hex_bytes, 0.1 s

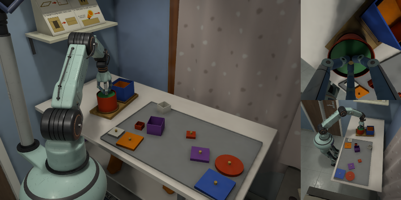R -294 727 1342, 0 100 1, 98 0 -21, 8, tips 0 -11 146, 10 6 146, -12 6 146. Base. Camera 862, -1 51 86, 100 2 0

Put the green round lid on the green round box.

7FF7FF836800800800FFF800800800800800800800800800800800800
